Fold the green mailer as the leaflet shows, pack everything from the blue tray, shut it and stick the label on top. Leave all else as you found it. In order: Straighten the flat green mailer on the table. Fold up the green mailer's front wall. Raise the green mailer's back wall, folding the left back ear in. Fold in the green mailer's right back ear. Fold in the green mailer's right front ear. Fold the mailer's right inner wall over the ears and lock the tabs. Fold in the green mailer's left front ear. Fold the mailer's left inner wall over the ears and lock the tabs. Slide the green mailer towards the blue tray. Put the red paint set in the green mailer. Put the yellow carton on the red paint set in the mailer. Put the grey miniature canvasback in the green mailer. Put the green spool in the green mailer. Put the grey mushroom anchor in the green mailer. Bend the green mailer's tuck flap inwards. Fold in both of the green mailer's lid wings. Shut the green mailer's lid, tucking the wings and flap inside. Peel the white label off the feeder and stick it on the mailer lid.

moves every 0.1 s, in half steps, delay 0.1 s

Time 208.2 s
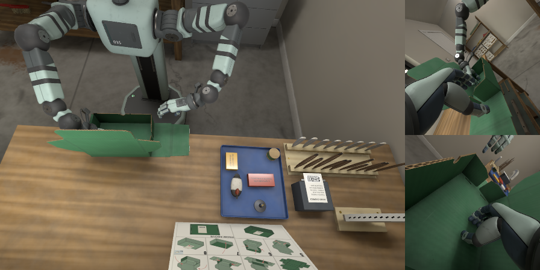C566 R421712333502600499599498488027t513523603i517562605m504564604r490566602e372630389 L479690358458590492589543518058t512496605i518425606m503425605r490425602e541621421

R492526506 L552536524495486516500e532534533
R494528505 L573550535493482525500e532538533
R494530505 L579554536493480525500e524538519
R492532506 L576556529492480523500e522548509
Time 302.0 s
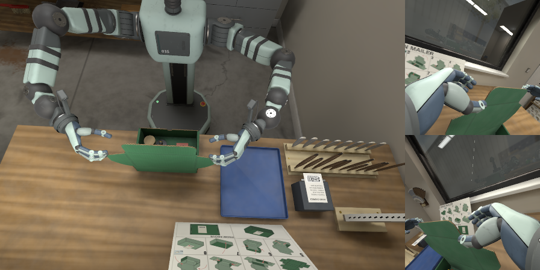C566 R440644303597526496498493400040t513513604i518566605m504565605r490567602e393616395 L518644301403526501503507600040t512487604i517434605m503434605r489434602e588644394

hold
hold
hold
R499504498 L496502498
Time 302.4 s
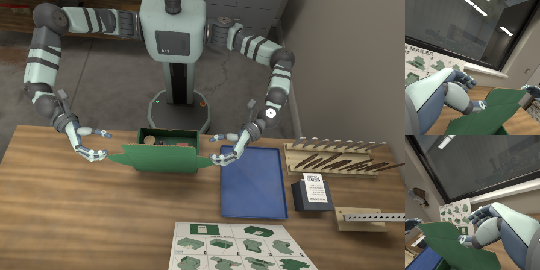C566 R440643304597526496498492400040t513513604i518566605m504565605r490567602e393616395 L518643302403526500502508600040t512487604i517434605m503434605r489434602e588644394

R497502500 L496500498
R497500502
R497500502
L500500503
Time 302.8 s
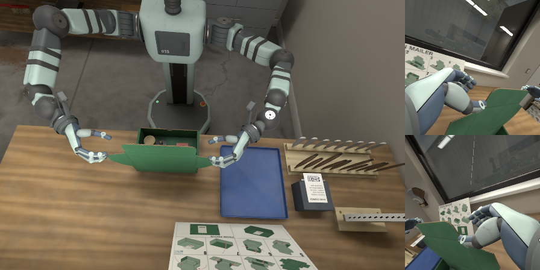C566 R440643303596526496498492400040t513513604i518566605m504565605r490567602e393617395 L518644300403526500502508600040t512487604i517434605m503434605r489434602e588644393

hold
Rt500501500m500499500 Lt500499500
R517498503t500504500i500496500m500496500r500497500 L484498502t500496500i500504500m500504500r500504500
R540498500498500501500t500505500i500495500m500495500r500495500 L461498504497500500500t500495500i500505500m500505500r500505500
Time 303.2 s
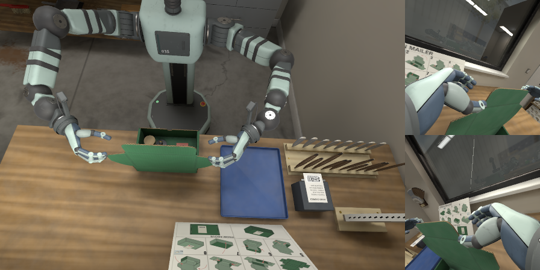C566 R439644303596526496498492400040t513513604i518566605m504565605r490567602e393617395 L518644300403526500502508600040t512487604i517434605m503434605r489434602e588644393

R556496501t500505500i500495500m500495500 L445500503i500505500
R558496502497500500500t500504500i500495500m500495500r500496500 L444500502t500496500i500506500m500505500r500505500
R550496500t500504500i500495500m500495500r500496500 L451500504497500500500i500506500m500505500r500505500
R538498502497500500500t500504500i500495500m500495500r500496500 L462500503t500497500i500506500m500505500
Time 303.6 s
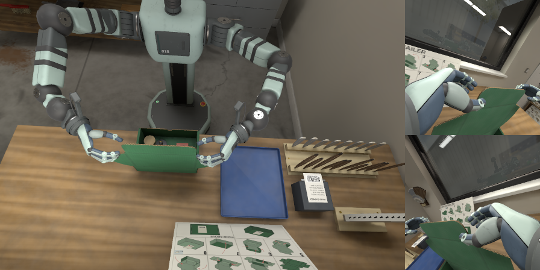C566 R450643302596526496498491400029t513519605i518560605m504559605r490562602e398614393 L508644300403526500503509600030t512482604i517440606m503439605r489439602e585644390

R524498502t500504500i500495500m500495500r500496500 L477500502t500497500i500506500m500505500r500505500
Rt500504500i500495500m500495500r500496500 L491498504498500501500t500497500i500506500m500505500r500505500
R501498502498500501500t500504500i500495500m500494500r500496500 L498498504t500496500i500506500m500505500
R500498503t500504500i500495500m500494500r500496500 L500498503497500500500t500496500i500506500m500505500r500505500
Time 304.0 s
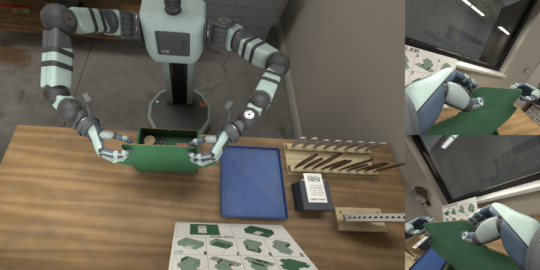C566 R456643302597526495498490401018t513523605i518554605m504553606r490557602e401613393 L502644301403526500503510599020t513479604i517447606m503446605r489445602e583644389

R500498503497500500500t500505500i500495500m500494500r500496500 Lt500496500i500506500m500505500r500505500
Rt500505500i500495500m500494500r500496500 Lt500496500i500506500m500505500r500505500
Rt500505500i500494500m500494500r500496500 L500498503498500501500t500496500i500506499m500505500r500505500
R498498504497500500500t500505500i500494500r500496500 Lt500496500m500505500r500505500
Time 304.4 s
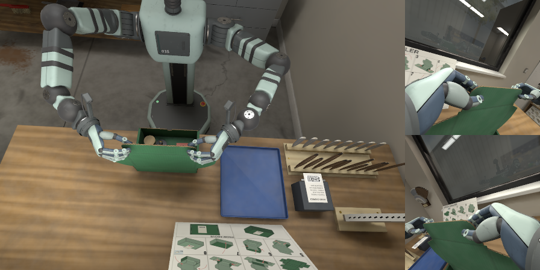C566 R456643302596526495498488401007t513528605i518548606m504546606r490552602e401613392 L502644301403526500503511599009t513474604i517454606m503452605r489451602e583644389

Rt500505500r500496500 L500500503497500500500t500496500m500505500r500505500
Rt500503499i500498499m500499499r500494500 Lt500496500i500501500r500504500
R500500510486500501500t500507497i500496498m500497498r500492500 L501500512486498501500t500499500m500501500r500503500
R502502523466500501500t501511495i499494497m500496497r500491500 L502502523466498501500t500496499i500504499m500500499r500505500
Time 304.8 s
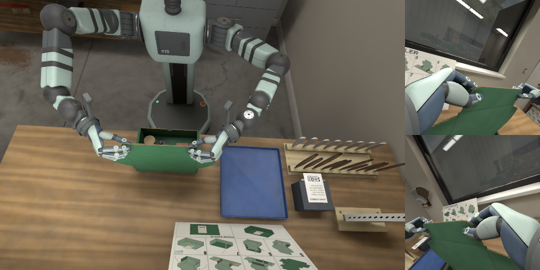C566 R455643302597526495498487401000t513531605i518544606m504543606r490547602e401613392 L502644301403526499503513599001t513471605i517457606m503457605r489457602e583644389

R501504532454502502500i499495497 L500504530453500500500t500492497i500506497m500501498
R501508532448500501500t500512496m500498499 L500508530448500501500t500489496i499508496m500502498
R500514530447500502500i500495497 L500512527447500502500i499507497e510548503
R500518527447500502500i500495497m500499500 L501518524447500502500i499508497m500502500e506550501
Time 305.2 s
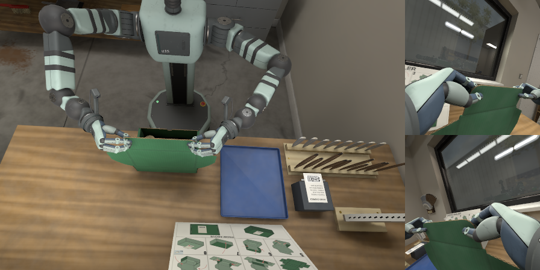C566 R456643307596523487498457410000t514531604i517543606m504541604r490539602e398616392 L502645306403524491502543590000t514470604i518457605m503458604r489461602e588650392

R501524524447500502500i500494497e481564471 L501522522446500500500e498546497
R501530522447500502500e473580473 L500528520446500500500t497492497i499510496
R502534516447500502500t496509497i500493497e475588473 L501532514448500501500i499511496
R501538512447500502500e484596472 L500536510448500501500t494494498i499512495m501502499
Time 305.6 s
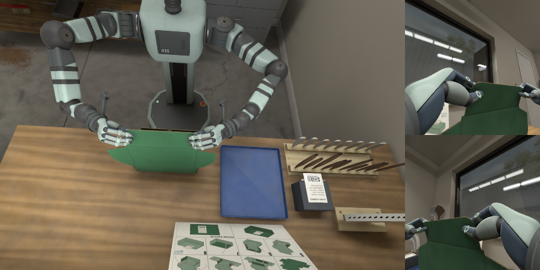C566 R456646313596517478498425434000t517533604i517546606m503541605r490538602e394627388 L503647311403517482501575566000t517467603i517455606m503459604r489461602e588660392

R502542506448500504500e493604470 L500540503448500501500
R503542500448498504500t494507497i499492496m500497498r501497498e501614474 L499542498448500501500t494494498i500511496m501504498r501503499
R504542489456498500500e513622478 L498542487456502500500
R503544473468500501500i499496497r501492496e532620479 L499544471470502500500i500507497r502507497e461530477
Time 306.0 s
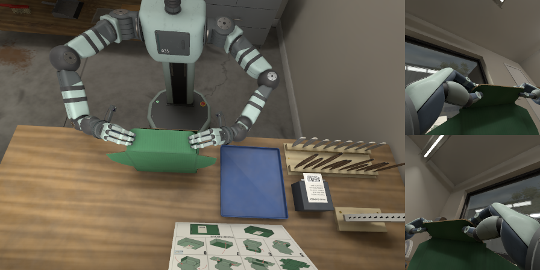C566 R456652314596508473499405468000t515532604i518543606m503543606r489543604e392647382 L503653313403508477500595532000t515469604i517458605m504458605r488458604e582669388

R501536474484500502500t497510496i500498498r501493496e535590487 L497538472484500499500t496490496i499505498e445538473
R502524486 L497524485t497489496i499502499
Rt500512496i500501500m501496498
Lt500488496i500501500
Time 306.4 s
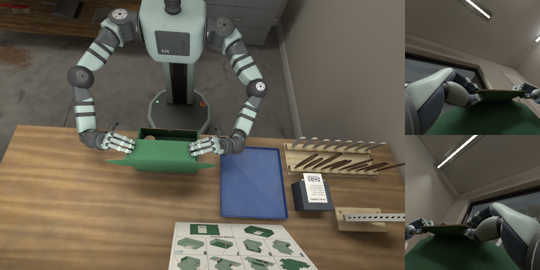C566 R455657310596504472500401484000t511530604i517540604m503544606r487548605e397664380 L503658308403504476500599516000t511472605i518461604m504457605r487453605e573676383

hold
R503508500t501510497i500497499m500496499r503490495
Rt501509498m500497499r502491496 Lt501490498i500501500m500504498r503510496
R504508502508500501500t500504499i500499499m500498499r501496499 L497510500509502498500t500496499m500502499r501505498
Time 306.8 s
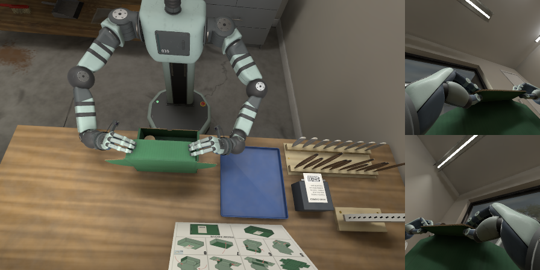C566 R455658310596504472499401484000t511530604i517541604m503545606r488549605e397664380 L503658308403503476500599516000t511471604i518461605m504457605r487453606e573676383

R505506506513498501500t499500500i500501500m500500499r499500500 L497508502513502498500t500500499i500499500m500499500r499500500
R506506508517498500500t500500499i500502500e480488510 L495506506516502498500t500500499r500500499
R506504508517498500500t501499500i500502501m500501500r500499500e474484512 L495506506517502500500t500500499i500498501m500499500r501500499
R505506506518498501500i500502501r500499499e478488511 L495508506519502499500t501500500i500496501
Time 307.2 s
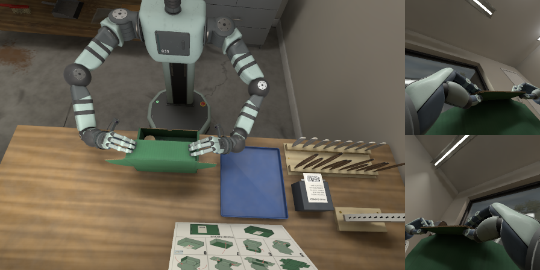C566 R455658310596505472499403478003t510529605i517541604m503546606r488552605e393662381 L503659309403505476500598522002t510473604i517462604m504456606r486450606e575674384

R505510504518498501500t501498500i500503501m501502500r501500499e482490509 L495510504519502499500t501502500i500492502m500498500r501500500
R504510502518500501500t502495499i500508500m501507499r501504499e484490509 L494512502519502499500t501506500i500490501m500493499r501497499
R506514501520500500500t503491499i500512500m501513499r501506498e484494509 L494516499522502499500t502509500i500484500m500487499r501496496
R504514499520498500500t502489500i500514501m500513499r502503496 L494516499522500499500t502510500i500484500m500485499r502496495
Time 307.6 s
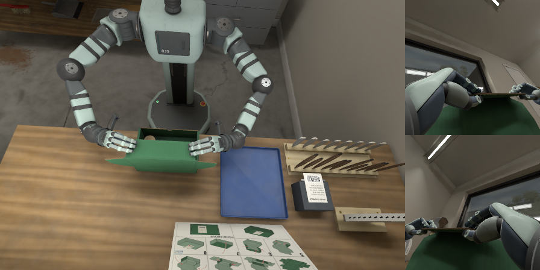C566 R456659311596509472499406467009t510526605i517545605m504549606r488557605e389658384 L503660309403508477500594533008t511476604i517457606m504453606r488444606e579673386

R503512500520498500500t501490501i500513501m499510500r502505495 L496514501520500497500t501509500i500484500m500488500r502493495
R503514500518498501500t500495500r502503496 L499514498519502499500t501505500m499494500r503495496
R502514499517500500500t500499500 L500514497517502500500t500501500r502499497
R499516498517500500500r500496499 L500514497516500498500t500499500r501503498
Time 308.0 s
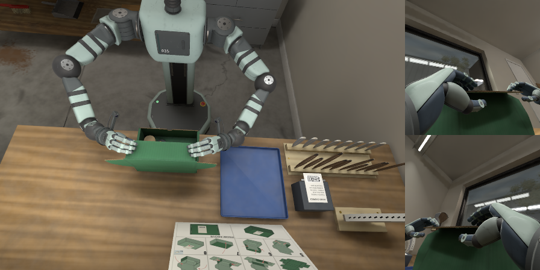C566 R456661311596512475499411455034t512515605i517561606m503563605r490569601e386656385 L502662309403511479501589545035t512486604i517439606m504438605r491431601e581671388

R499516498516500501500m500499500r500496499 L500514497516500498500t500498500r499504499
R499512498511500502500r499494500 L500512497512500499500
R500510500r499492500 Lr498506500
R500508500r498490500 Lr498507501
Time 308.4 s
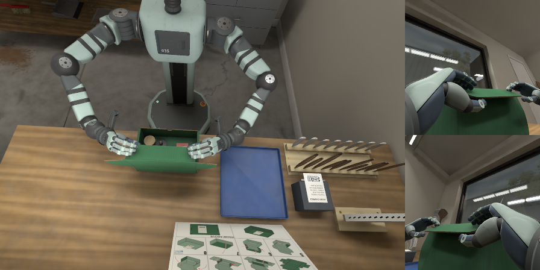C566 R456662310596514476499415447034t512516604i517562606m503563605r492572600e385655386 L502664309403514480501585553035t512485604i517437606m503437605r492428600e582670388

Rr498489500 L500506500r499509501
Rr499488500 Lr499511501
Rr499487500 Lr499513500
Rr499488500 Lr499512500
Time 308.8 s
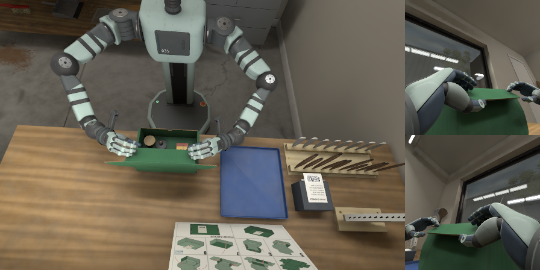C566 R456663310596514475499415447034t512516604i517562606m503562605r490567601e385655386 L502664309403514480501584554035t513484604i517437606m503437605r491432601e582670388

R500502503r499490500 L501502502r499510499
R481478519 L519476516500500500500
R457448536500500500500r499496499 L543448535r499504499
R427450536497500500500r499500499 L572450534497500500500r499501500
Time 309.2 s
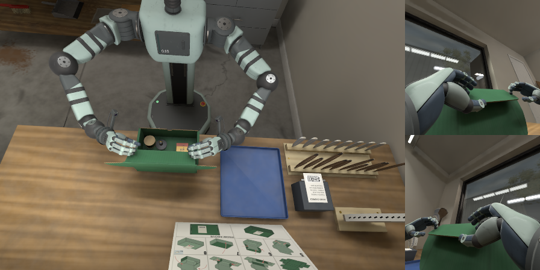C566 R455662311596514476499416446034t512516604i517562606m503562605r490556602e383653388 L504663310403514480501584554035t513484604i517437606m503437605r490443601e584669390

R405476520r499502500 L595476517500500500500r500496501
R403488500520500500500r500506501 L596488496519500499500r500493501
R413484490542498499500r501506501 L588482485542502499500
R418472491556498498500r501505501 L582472487554502500500e530470537
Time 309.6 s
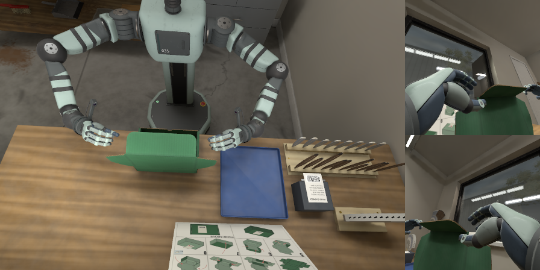C566 R436655315596515476499419442034t512516604i517562606m503562605r489558602e373649398 L522656313403515481501581558035t513484604i517437606m503437605r489441602e594664399

R421472491562500499500 L579472486560500498500r500498500
R447500482560504510500 L553498481561494488500
R480536470555508524500r500501500 L519534469555490474500
R502560462552510534500 L498560460550490463500
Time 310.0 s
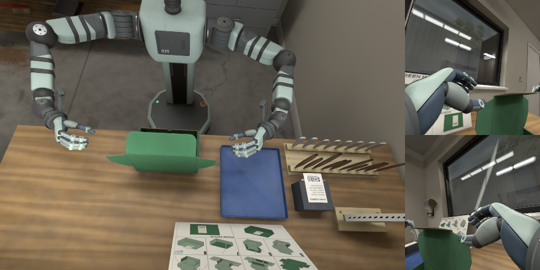C566 R421651313595525485499450413034t512516604i517562606m503562605r490562602e367640407 L537652309404525489503550587035t513484604i517437606m503437605r489437602e599656406

R509568458550510540500 L486570458549490459500
R512570459548510542500 L485570459548490457500
R512566462547512540500 L485566463546490458500
R508544477532508526500 L491544477531492472500
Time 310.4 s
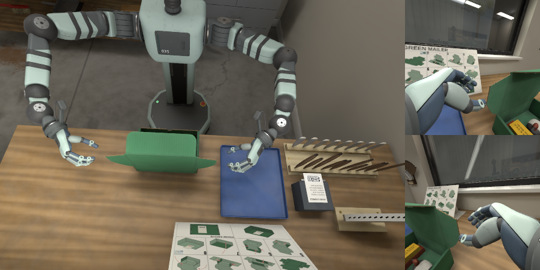C566 R422667303584554493501487401034t512516604i517562606m503562605r490563602e376629401 L536668300416554497505513599035t512484604i517437606m503437605r489437602e592645397

R504516492513504511500 L495516494
hold
L499496506499500498500
R501498504
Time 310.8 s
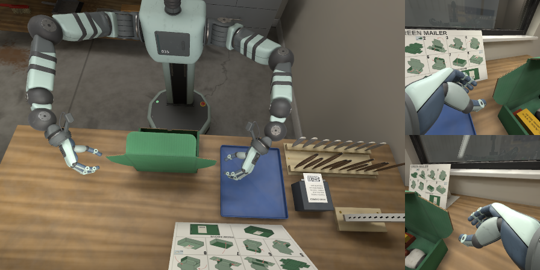C566 R423673300577564499497502400034t512516604i517562606m503562605r490563602e383626396 L535674297423564503502499600035t512484604i517437606m503437605r489437602e586641392

hold
hold
R501498504 L499498506
hold
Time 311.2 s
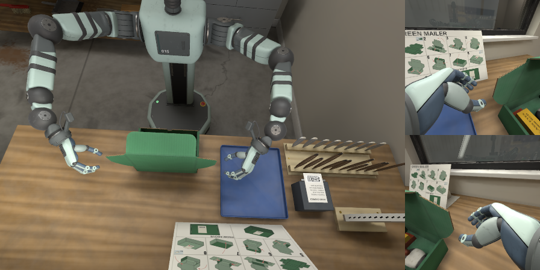C566 R423673300577564499497501400034t512516604i517562606m503562605r490563602e383626396 L535674297424564503502499600035t512484604i517437606m503437605r489437602e585640392

hold
hold
hold
R525498504500502500500t500503500i500496500m500497500r500497500 L476500505500496500500t500497500i500504500m500502500r500502500
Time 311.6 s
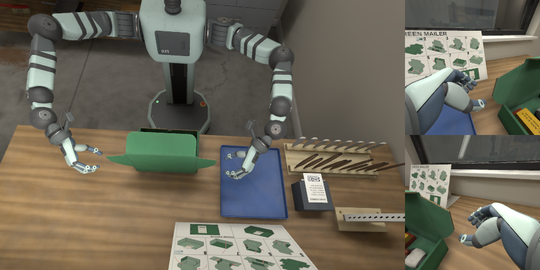C566 R423673300577564499497501400034t512516604i517562606m503562605r490563602e382626397 L535674298424564503502499600035t512484604i517437606m503437605r489437602e586640392

R549498506498506501500t500505500i500494500m500495500r500495500 L452500508500492500500t500495500i500506500m500505500r500505500
R558498507498506501500t500505500i500494500m500495500r500495500 L441498511498490501500
R554498505498506501500t500505500i500494500m500494500r500494500 L446498510497490500500t500496500i500506500m500505500r500505500
R544500505498506501500t500504500i500494500m500494500r500494500 L457500509497492500500t500496500i500506500m500505500r500505500
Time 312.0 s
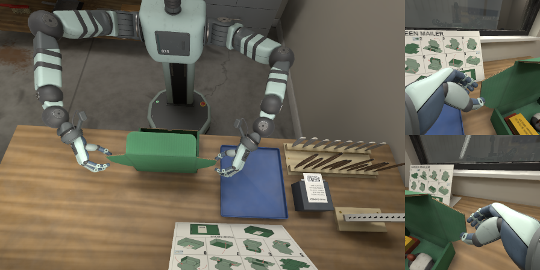C566 R431673301576565496494501400025t512520604i517557606m503558605r490559602e385623397 L527674298423564499498499600026t513480604i517442606m503441605r489441602e586640392

R528500504500506500500t500504500i500494500m500494500r500494500 L470498507498494501500i500506500m500505500
R514498505499506498500t500504500i500493500m500494500r500494500 L485498506500494500500t500496500i500506500m500505500r500505500
Rt500504500i500493500m500494500r500494500 Lt500496500i500506500m500505500r500505500
R499498506500504500500t500505500i500493500m500494500r500494500 L499498506500498500500t500496500i500506500m500505500r500505500
